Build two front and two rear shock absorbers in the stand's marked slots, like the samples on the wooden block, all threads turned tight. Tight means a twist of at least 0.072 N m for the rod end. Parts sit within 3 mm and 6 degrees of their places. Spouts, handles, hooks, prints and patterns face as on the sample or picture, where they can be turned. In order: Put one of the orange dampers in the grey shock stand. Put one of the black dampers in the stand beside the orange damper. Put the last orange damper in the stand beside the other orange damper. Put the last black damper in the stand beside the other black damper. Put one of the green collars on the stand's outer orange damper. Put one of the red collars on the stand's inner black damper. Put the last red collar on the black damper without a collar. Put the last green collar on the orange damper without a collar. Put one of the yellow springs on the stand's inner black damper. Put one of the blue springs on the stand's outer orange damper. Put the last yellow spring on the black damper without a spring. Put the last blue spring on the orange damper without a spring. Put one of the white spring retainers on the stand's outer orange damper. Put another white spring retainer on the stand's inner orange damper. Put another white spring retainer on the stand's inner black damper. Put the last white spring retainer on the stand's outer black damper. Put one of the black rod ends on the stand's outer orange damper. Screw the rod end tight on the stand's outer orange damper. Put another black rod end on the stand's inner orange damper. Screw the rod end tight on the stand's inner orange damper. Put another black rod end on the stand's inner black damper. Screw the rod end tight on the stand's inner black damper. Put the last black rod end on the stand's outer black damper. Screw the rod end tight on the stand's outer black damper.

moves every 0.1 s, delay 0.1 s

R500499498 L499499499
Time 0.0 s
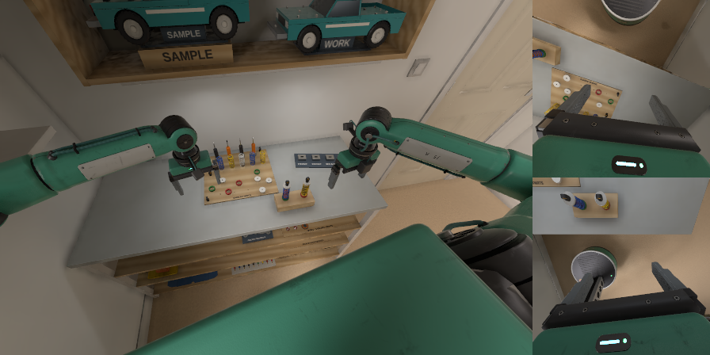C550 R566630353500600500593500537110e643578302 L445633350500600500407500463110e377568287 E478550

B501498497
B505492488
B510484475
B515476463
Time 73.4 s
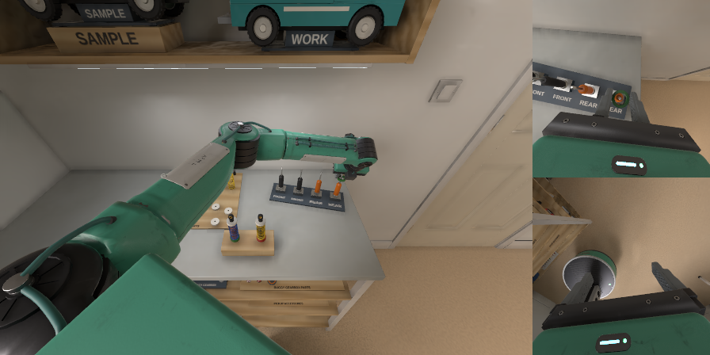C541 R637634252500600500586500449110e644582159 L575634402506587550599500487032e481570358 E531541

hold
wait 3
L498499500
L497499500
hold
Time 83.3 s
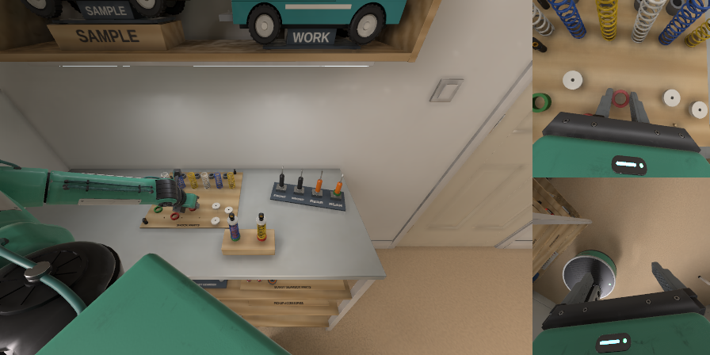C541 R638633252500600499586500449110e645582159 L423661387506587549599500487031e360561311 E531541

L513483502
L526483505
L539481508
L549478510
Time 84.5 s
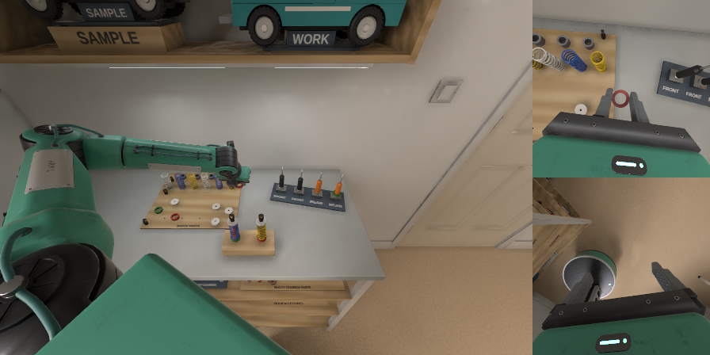C541 R638634252500600500586500449110e645582159 L479636399506587549599500487031e393563347 E531541

L560482512
L561484512
L562485512e558495524
L561486511e559494520
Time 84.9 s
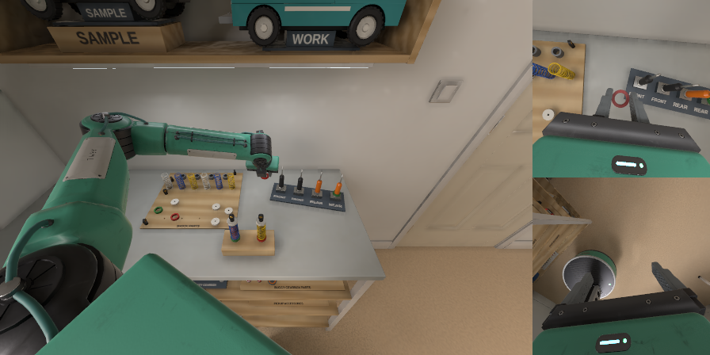C541 R638634252500600499586500449110e644582159 L505629404506587549599500487031e416562359 E531541

L557486511e557496515
L551488509e550496510
L542490508
L532493506
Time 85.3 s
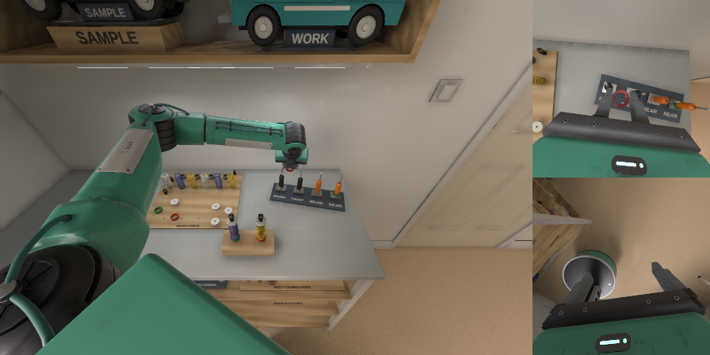C541 R638634251500600500586500449110e644582159 L528624409506587549599500487031e437559364 E531541

L520501504
L510510502
L503518500
L499521500
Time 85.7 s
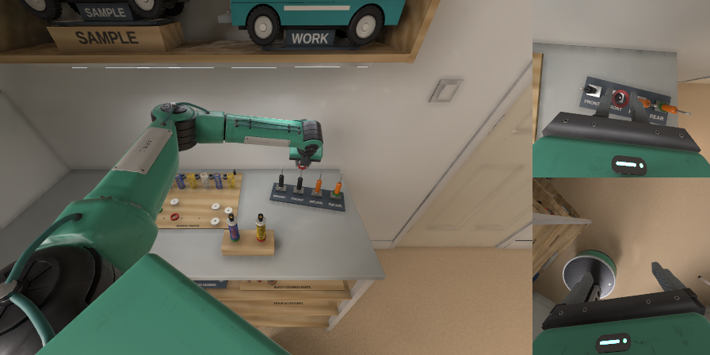C541 R638633251500600500586500449110e644582159 L537626410506587549599500487031e443562364 E531541

L498518499
L499511499
L499506499
L499503500
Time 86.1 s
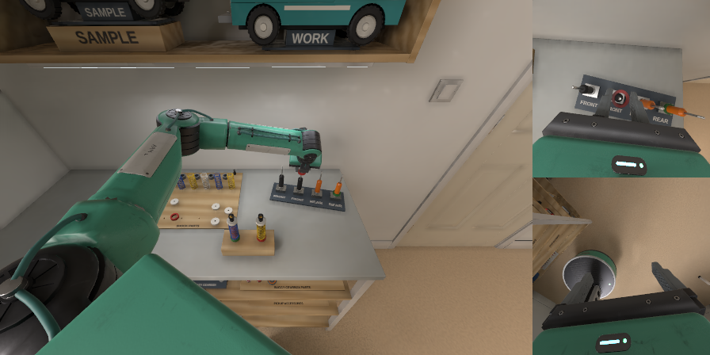C541 R638633251500600500586500449110e644582159 L537633410506587549599500487031e444565364 E531541

hold
hold
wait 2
L498499499
L497499499
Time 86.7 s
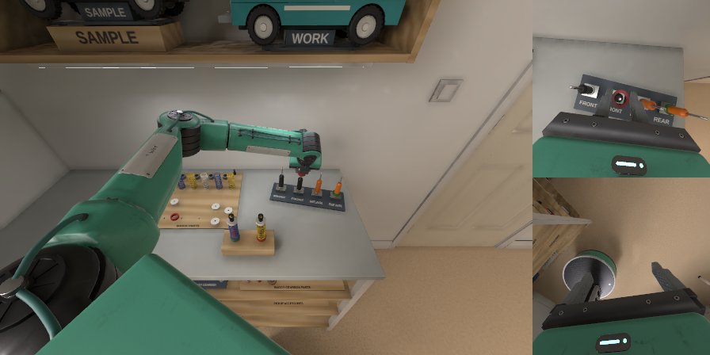C541 R638633251500600500586500449110e644582159 L537633410506587549599500487031e444565364 E531541

hold
hold
L499499500
hold
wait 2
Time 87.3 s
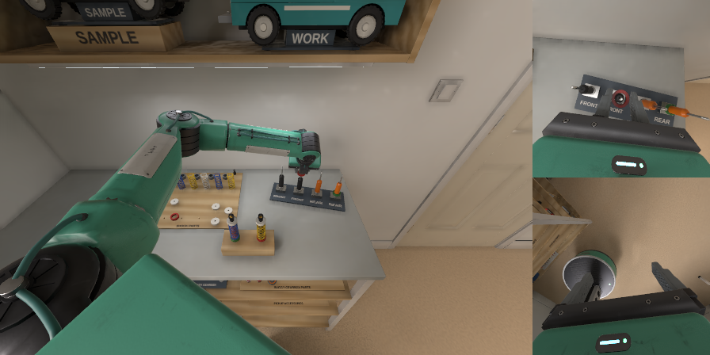C541 R638633251500600500586500449110e644582159 L536633410506587549599500487031e444565364 E531541

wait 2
L499505499
L499512499
L499518500
L499520500
L498521499
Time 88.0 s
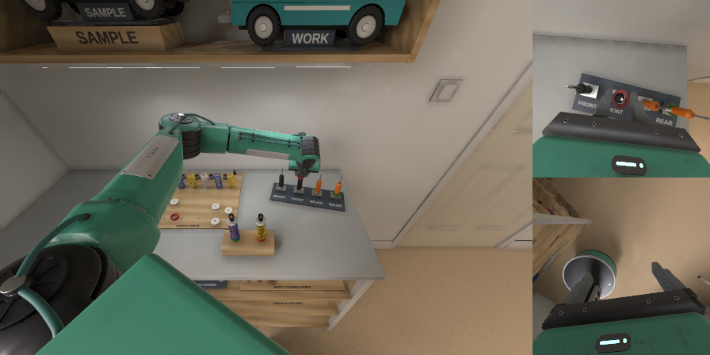C541 R638633251500600500586500449110e644582159 L536639411506587549599500487031e445568364 E531541

L499520499
L499521499
L499520500e506508499
L498519499
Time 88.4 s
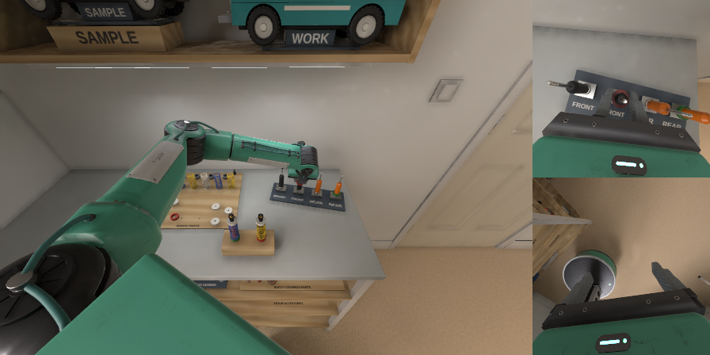C541 R638633251500600500586500449110e644582159 L536648411506587549599500487031e446573363 E531541

L499515499
L499510499
L499506500
hold
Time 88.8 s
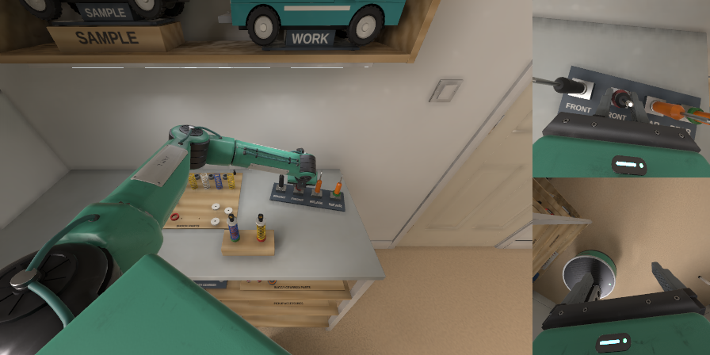C541 R638634251500600500586500449110e644582159 L536654410506587550599500487031e447575363 E531541

hold
hold
L499500499500500500516
hold
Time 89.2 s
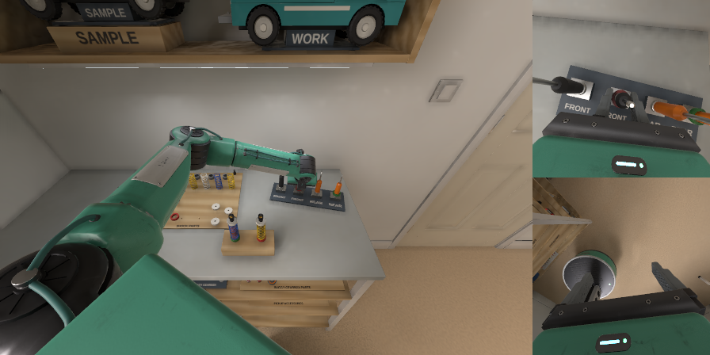C541 R638634251500600500586500449110e644582159 L536655411506587550599500487032e447575363 E531541

hold
hold
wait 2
L498492496
L496484491
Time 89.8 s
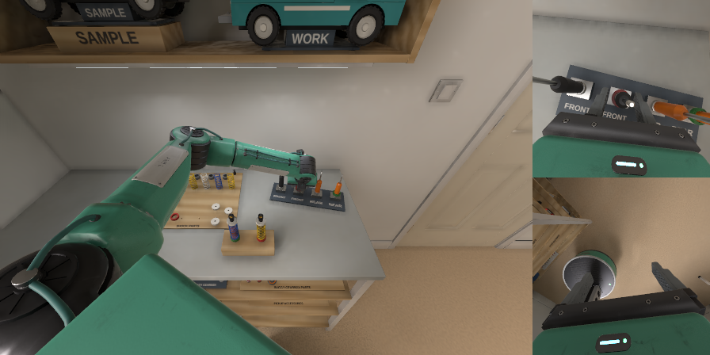C541 R638634251500600500586500449110e644582159 L536655410506587549599500487047e447575363 E531541

L491475486500499499500
L484473482500497500500
L469478483500494500500
L454488485500491500500
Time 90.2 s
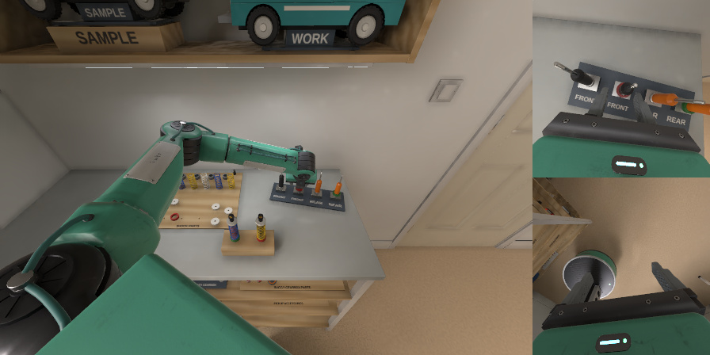C541 R638634251500600500586500449110e644582159 L532645404505587550600500490047e438570363 E531541

L441494487500489500500e456492494
L433496486500488500500
L431497485500487500500
L430498485499486500500
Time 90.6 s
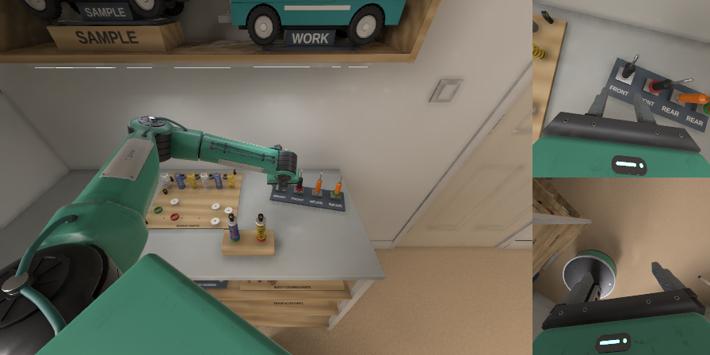C541 R638633251500600500586500449110e644582159 L507642398497586550600500506047e417567359 E531541

L431499485499486500500
L431500485500487501500
L431502484500487501500
L431503484500487501500
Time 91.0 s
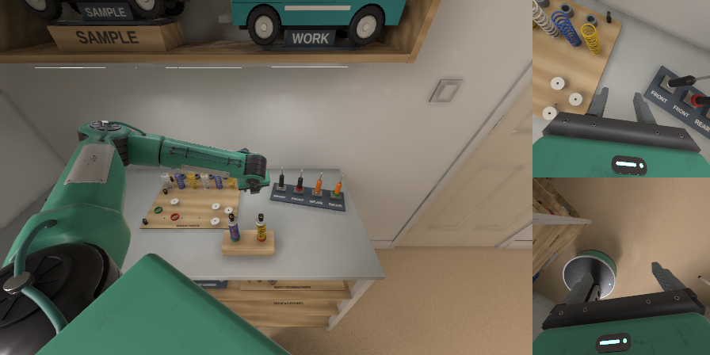C541 R638633252500600500586500449110e644582159 L478642392488586549597500525047e395567349 E531541

L431504484500487500500
L431505484500486500500
L432507484499486500500
L433508485500487500500
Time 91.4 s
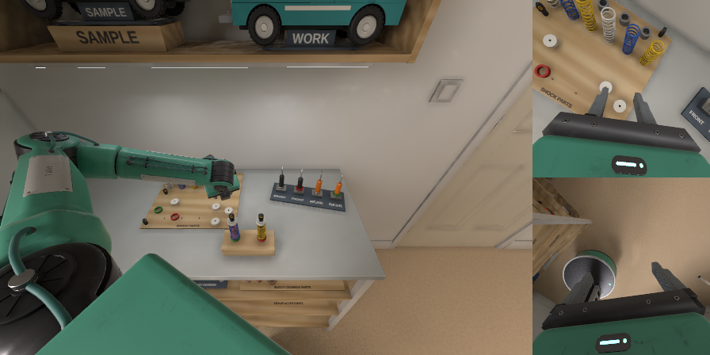C541 R638633252500600500586500449110e645582159 L450645385479587545590499544047e375565333 E531541

L433509485500487501500
L435509484500487501500
L441508485500488500500
L448507487500490500500
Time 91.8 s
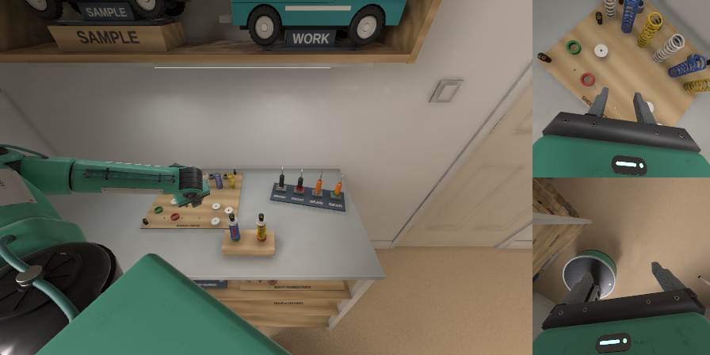C541 R638633252500600500586500449110e645582159 L422649379470587540580500560047e362562315 E531541

L460507490500492500500
L472508493500495500500e492499485
Re500502501 L485509496500497501500e497502494
L494508498
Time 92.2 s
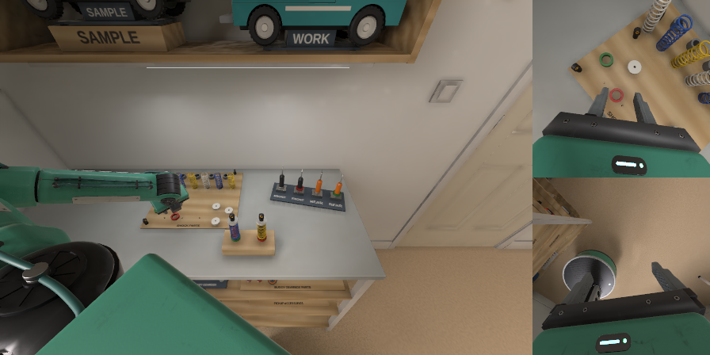C541 R638633252500600499586500449110e645582160 L407652376467587537574500567047e358560308 E531541

L499505500
L500504499
hold
hold
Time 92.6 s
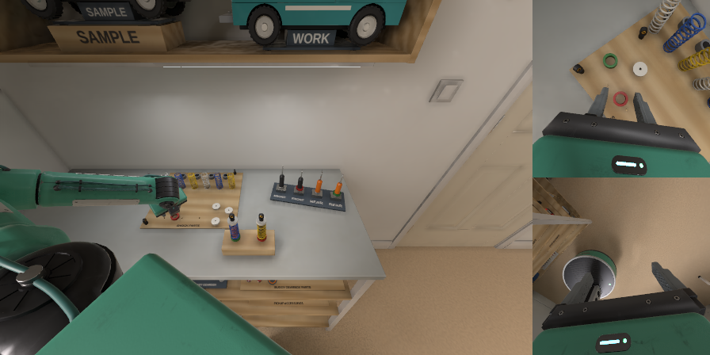C541 R638633252500600499586500449110e645582159 L406655375466586537573500568047e359561309 E531541

hold
hold
hold
L501500499
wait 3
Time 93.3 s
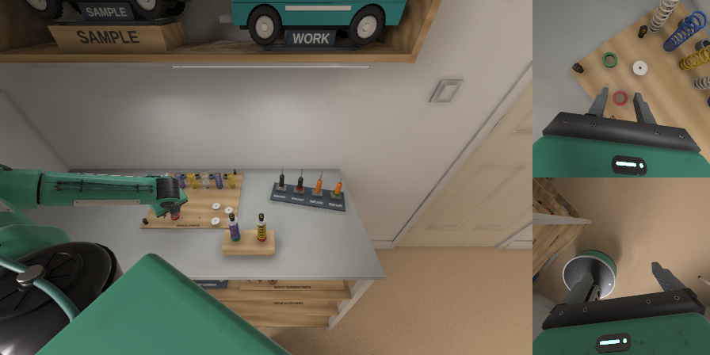C541 R638633252500600499586500449110e645582159 L407655375466586537573500568047e359561309 E531541

L501505499
L502511500
L502515500
L501514500
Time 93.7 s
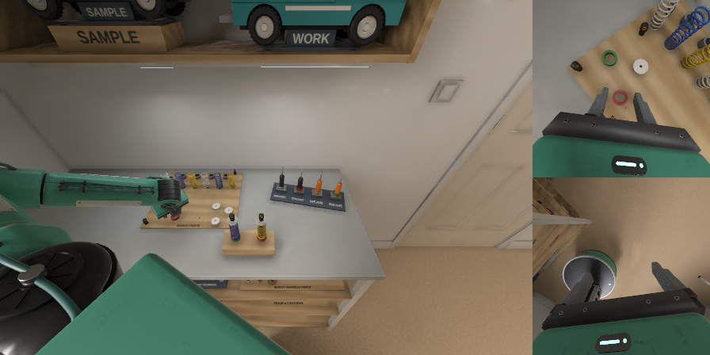C541 R638633252500600500586500449110e645582159 L407658376466586537573500568047e360562312 E531541

L500510499
L500505499500500499500
hold
hold
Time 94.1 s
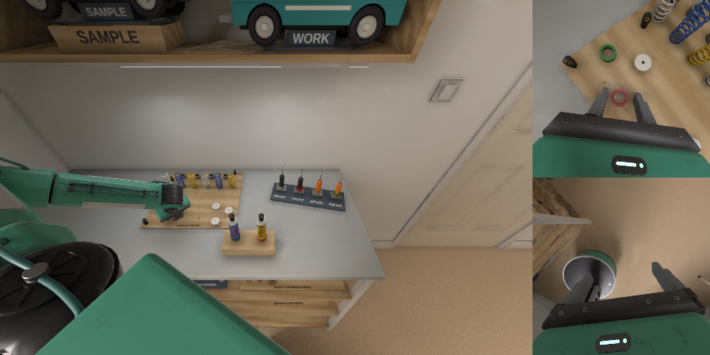C541 R638633252500600500586500449110e645582159 L408662376466587537573500568047e361562313 E531541

hold
L499499499500500500460
L499499499500500500460
L500499499500500500460
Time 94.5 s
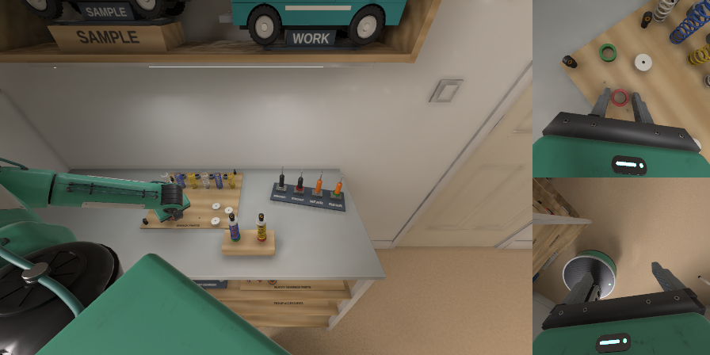C541 R638633252500600499586500449110e645582159 L407662376466587537573500568032e361562313 E531541

hold
hold
hold
L501493500
L504486501500501500500
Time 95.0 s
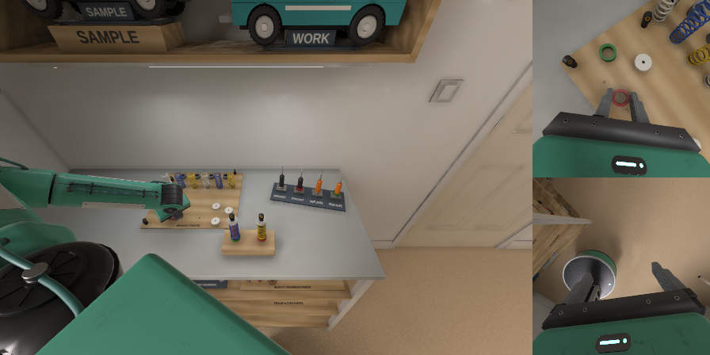C541 R638633252500600499586500449110e645582159 L408661376466587537573500568032e361562313 E531541

L515484505500504500500
L528485509500507500500
L543483515500510500500
L555481520500512500500
